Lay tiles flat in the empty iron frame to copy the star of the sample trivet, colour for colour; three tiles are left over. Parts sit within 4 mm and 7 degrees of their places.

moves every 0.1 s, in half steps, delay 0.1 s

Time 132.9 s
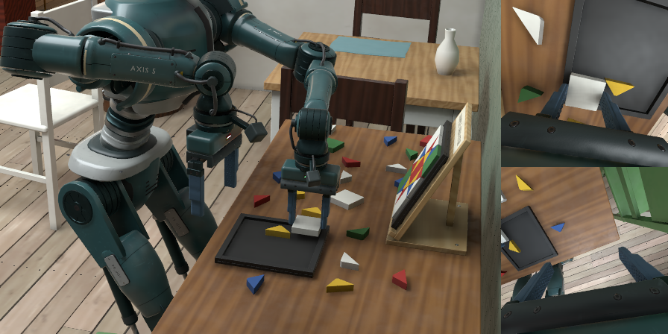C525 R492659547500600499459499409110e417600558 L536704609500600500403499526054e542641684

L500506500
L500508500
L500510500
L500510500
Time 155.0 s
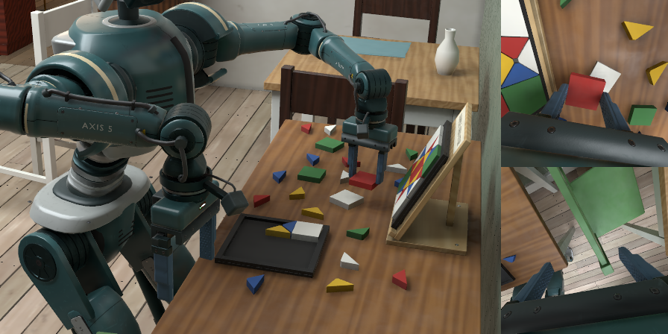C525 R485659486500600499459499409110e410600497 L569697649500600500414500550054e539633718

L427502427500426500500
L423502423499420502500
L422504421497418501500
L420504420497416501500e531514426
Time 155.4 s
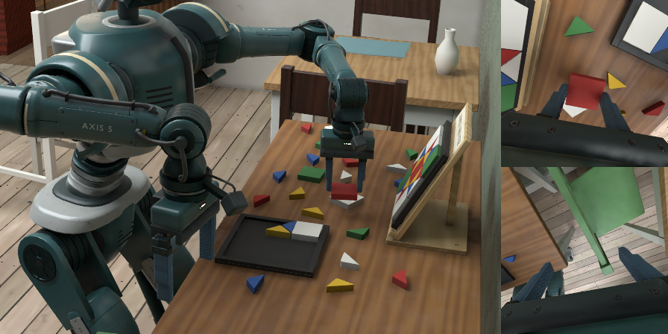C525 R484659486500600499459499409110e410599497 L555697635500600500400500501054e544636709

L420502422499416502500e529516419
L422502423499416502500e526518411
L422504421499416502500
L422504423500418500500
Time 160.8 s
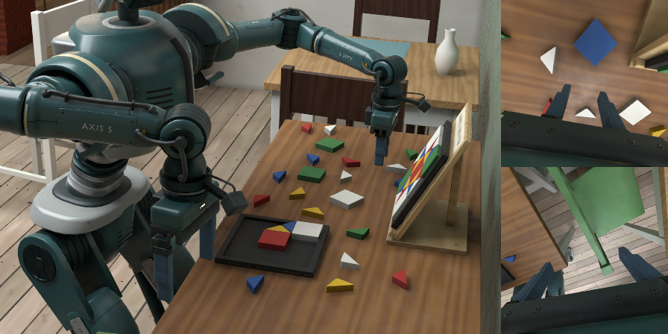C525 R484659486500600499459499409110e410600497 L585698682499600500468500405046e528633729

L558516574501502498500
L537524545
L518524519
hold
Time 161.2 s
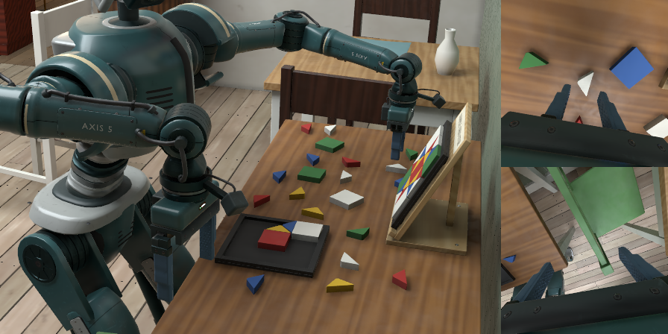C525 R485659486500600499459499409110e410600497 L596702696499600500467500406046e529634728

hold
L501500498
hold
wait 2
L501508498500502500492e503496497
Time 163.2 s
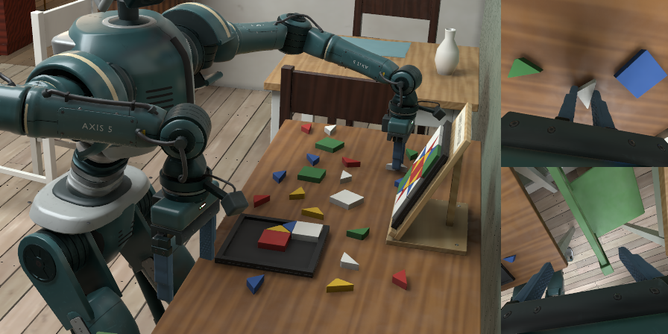C525 R485659486500600499459499409110e410600497 L596708695500600500465500406024e530635727

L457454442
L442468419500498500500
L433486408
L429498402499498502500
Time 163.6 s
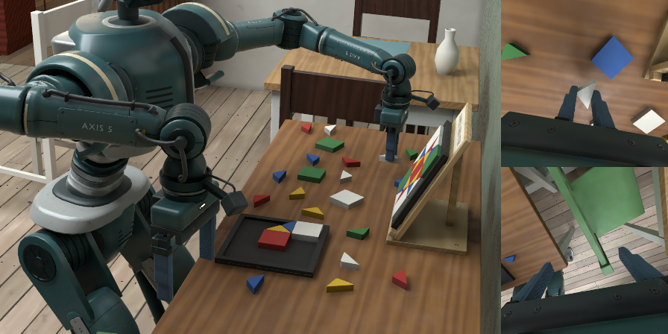C525 R484659486500600499459499409110e410600497 L588699685501600500466500406024e528633729

L428500400499498502500
L430500400499498502500
L429500402499498502500e531504467
L429502402499496502500
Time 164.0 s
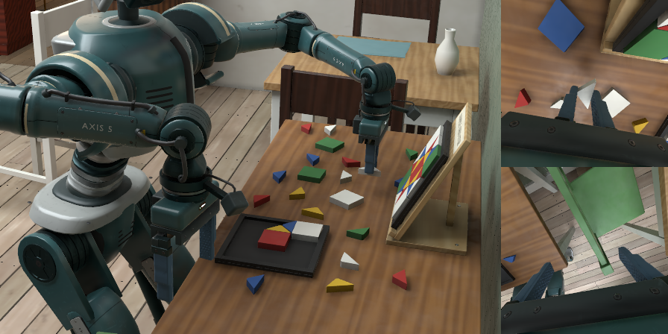C525 R484659486500600499459499409110e410600497 L573698664500600500467501406024e532635726

L429500402
L427500401498498499500
L427500401498498499500
L430500400
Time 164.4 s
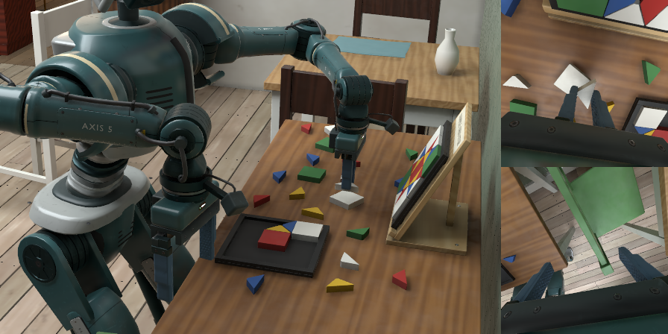C525 R485659486500600499459499409110e410600497 L558698643500600500469500405024e540637716

L429500402499498502500
L429500402499496502500e537516403
L429502402e532514395
L429500402500498500500
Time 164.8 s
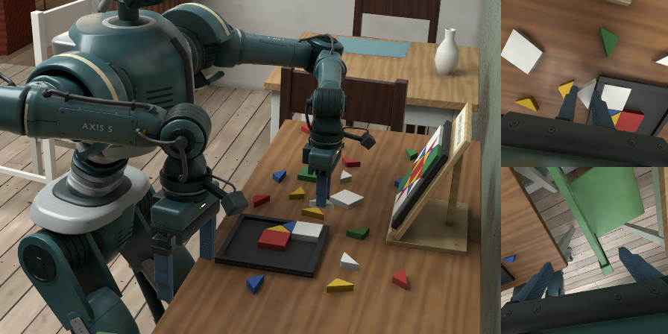C525 R485659486500600499459499409110e410600497 L542698622500600500471500404024e548641697

L427500401500498500500
L427500401
L428502404498498499500
L435504410497496501500
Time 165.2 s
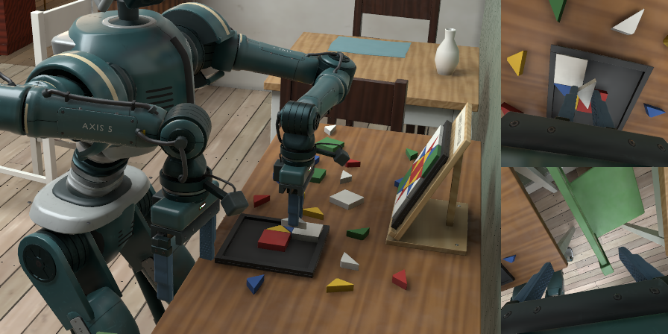C525 R484659486500600499459499409110e410600497 L527698601500600501472501404024e552645671

L442508419
L459516443
L477520468
L491514488
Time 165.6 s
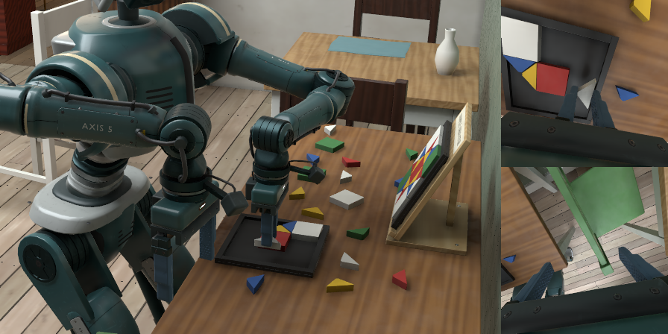C525 R484659486500600499459499409110e410600497 L515700584500600500474500403024e548648652

L499504497500500500500
L500500500
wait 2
L502502501
L504504499
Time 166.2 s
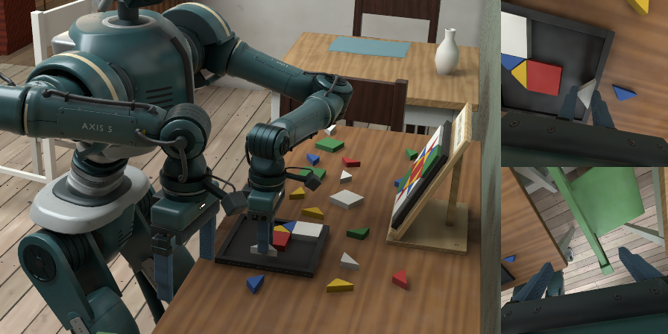C525 R484659486500600499459499409110e410600497 L514702583500600500474500403024e548649650

L504506499500498500500
L502508501
L500508500
L500508500
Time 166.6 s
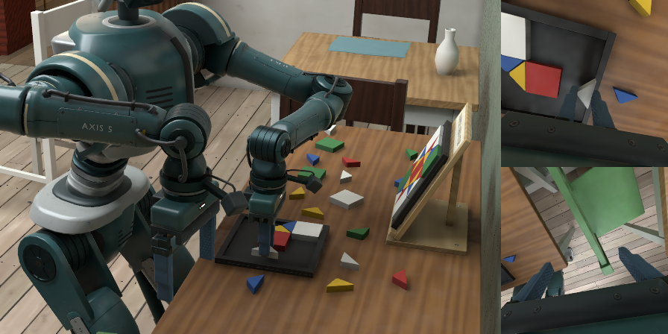C525 R484659486500600499459499409110e410600497 L514704583500600500475500403024e547649650

L500508500
L502508501
L502508501
L500510500
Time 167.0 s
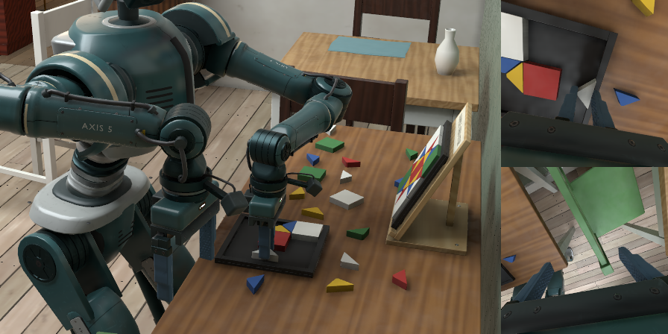C525 R484659486500600499459499409110e410600497 L514705583500600500475500403024e547650650

L498510499
L498508499
L500506500
hold
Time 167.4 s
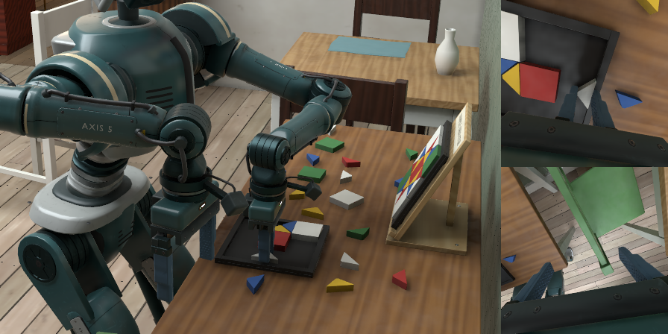C525 R484659486500600499459499409110e410600497 L514707583500600500475500403024e547651650

hold
hold
L500500500500500500510
L500500500500500500507
hold
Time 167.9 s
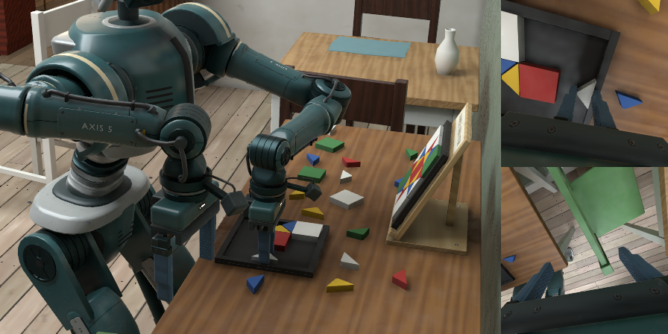C525 R484659486500600499459499409110e410600497 L514707583500600500475500403030e547651651

hold
L502490501
L503472499500502500500
L526460499500518500500
L562460499500542500500
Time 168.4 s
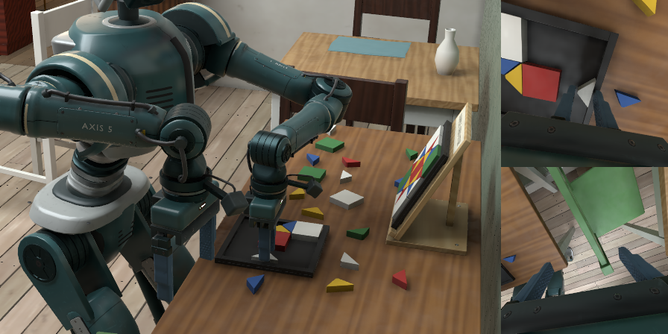C525 R485659486500600499459499409110e410600497 L515705583500600500474500403031e547650650

L596470499500562500500
L613486498500576500500
L615500499501578498516
L608510501501574498500
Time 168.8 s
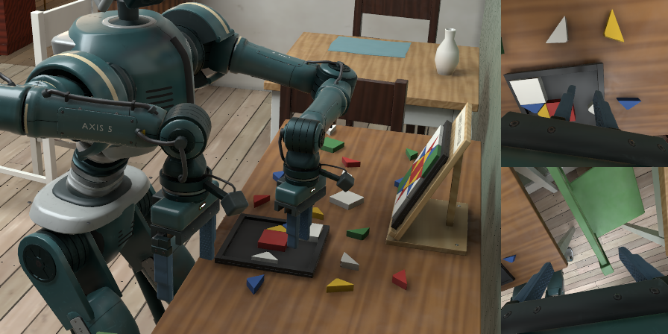C525 R484659486500600499459499409110e410600497 L529699582500600500444500417031e550643655

L585518501500558500500
L549524501500534500500
L520522499501516498500
L507512498
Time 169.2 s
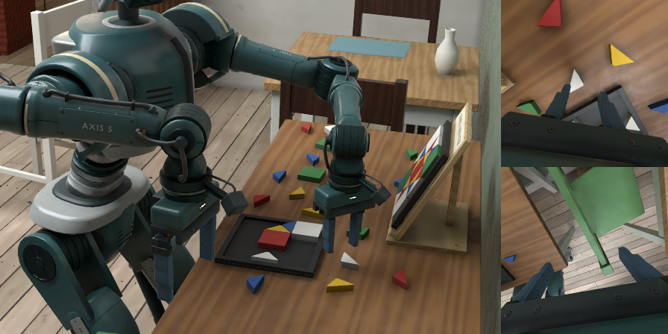C525 R485659486500600499459499409110e410600497 L550702582499600500411499454047e551642657

hold
hold
hold
hold
L503506503498500499492
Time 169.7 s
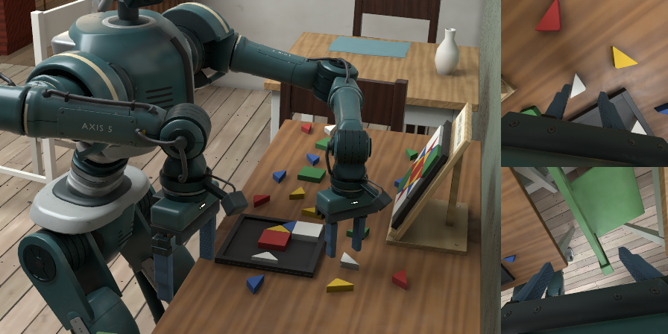C525 R484659486500600499459499409110e410600497 L551704582500600501410500456047e551642657

L506514506
L508522507
L508526507
L505522504
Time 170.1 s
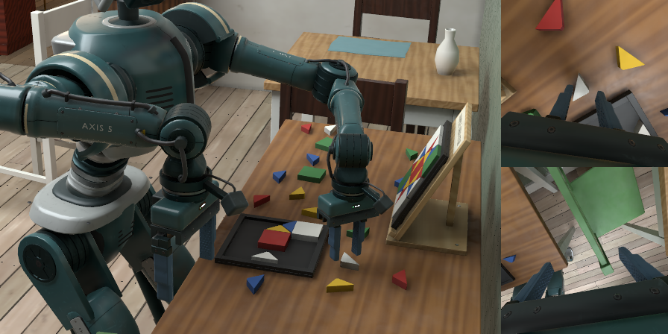C525 R484659486500600499459499409110e410600497 L552707583500600500410500456039e551643658

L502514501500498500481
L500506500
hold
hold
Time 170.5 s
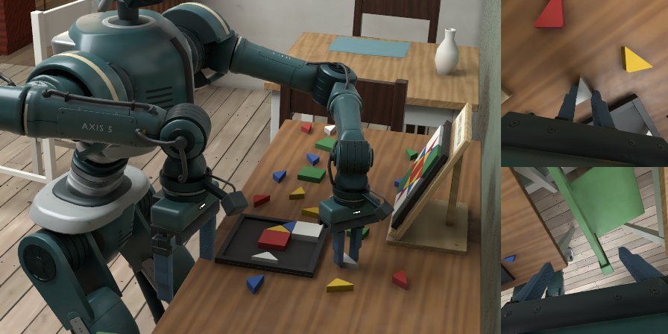C525 R484659486500600499459499409110e410600497 L553709583500600500411500455024e551645658

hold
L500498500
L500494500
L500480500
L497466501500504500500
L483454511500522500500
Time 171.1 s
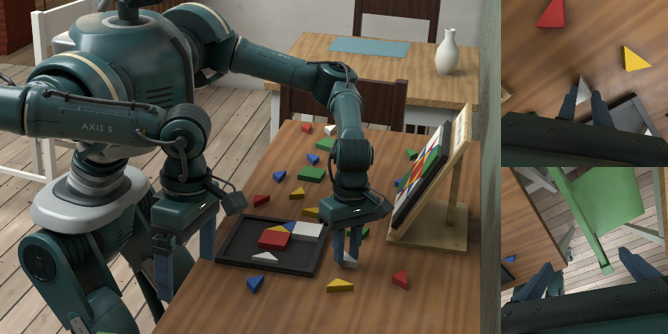C525 R485659486500600499459499409110e410600497 L553708584500600500411500455024e551644659

L466452524500542500500
L452466534500558500500
L441488538502568501500
L445502535502566501500
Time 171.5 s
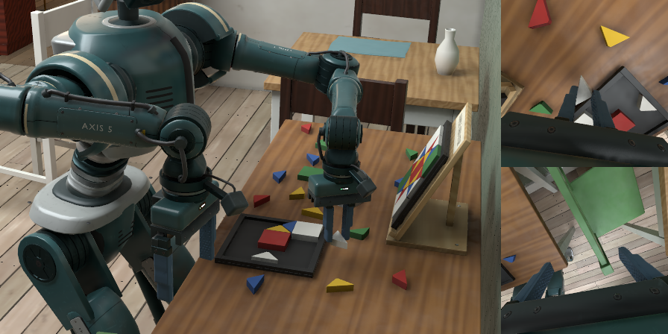C525 R484659486500600499459499409110e410600497 L548699587501600499403500475024e552640664

L455510531502556501500
L469516521502538501500
L483520513499520502500
L492514504499508502500
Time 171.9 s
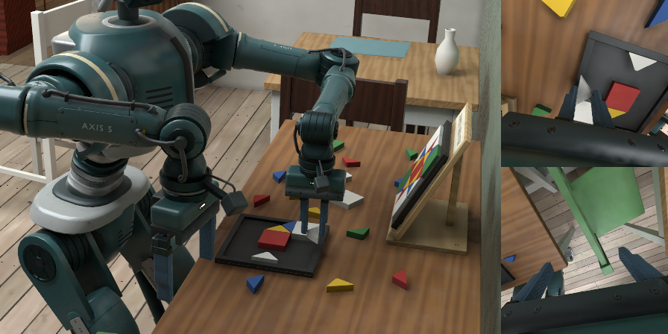C525 R484659486500600499459499409110e410600497 L537700595500600500402500522024e553640668

L497506501
hold
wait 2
L500502500
L502504501503500499500
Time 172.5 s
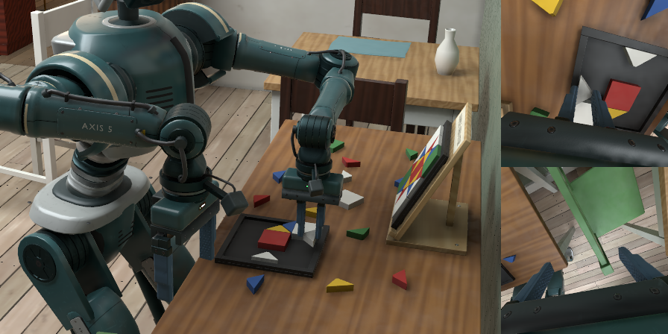C525 R484659486500600499459499409110e410600497 L536702595500600499403500525024e553641669

L501506503
L500506500
L500508500
L500510500
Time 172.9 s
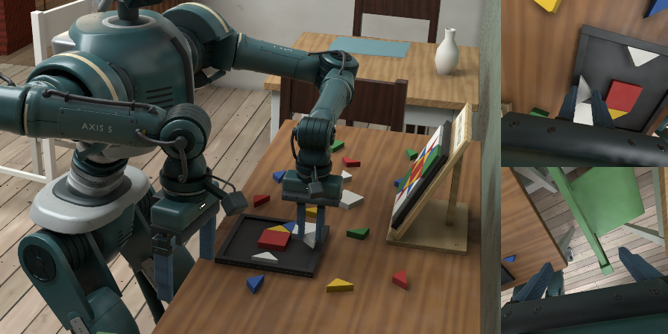C525 R484659486500600499459499409110e410600497 L536703595500600501403500525024e552641668

L500510500
L500508500
L500508500
L500508500
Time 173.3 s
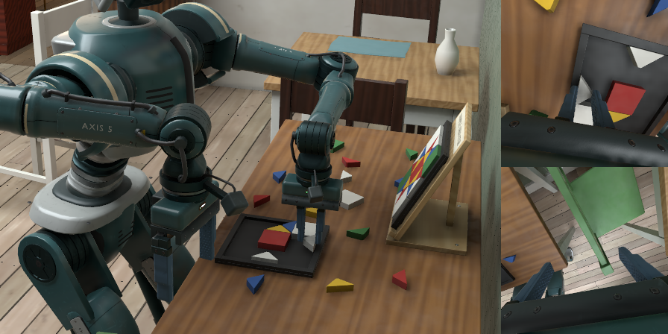C525 R484659486500600499459499409110e410600497 L536705595500600501403500525024e552642668

L500508500
L500508500
L500508500
hold
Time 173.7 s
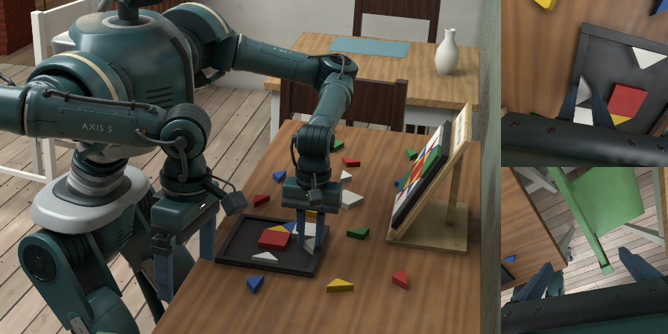C525 R484659486500600499459499409110e410600497 L536707595500600500403500525024e552643668

L500500500
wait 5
L499500502500500500510
L499500502502500501507
hold
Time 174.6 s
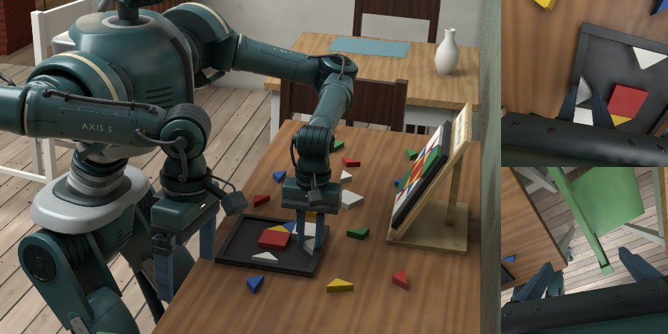C525 R484659486500600499459499409110e410600497 L536707596500600501403500525028e552643668

L501500498500500500500
L503498499
L502486501
L505470498
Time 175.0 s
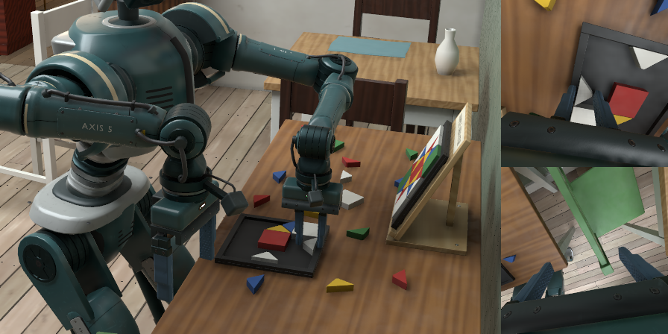C525 R484659486500600499459499409110e410600497 L536707595500600501403500525031e552643668

L526462480498496499500
L557462461498492499500
L578474448500490500500
L590488439500490500516
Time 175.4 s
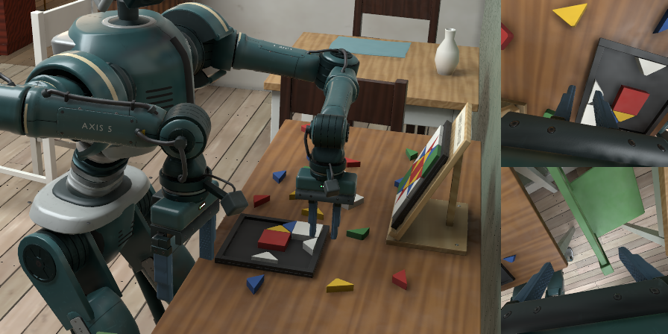C525 R484659486500600499459499409110e410600497 L544699590500600500402500522031e553640666

L596498435500488500500
L596502435500488500500
L589508441500488500500
L576514449498490499500
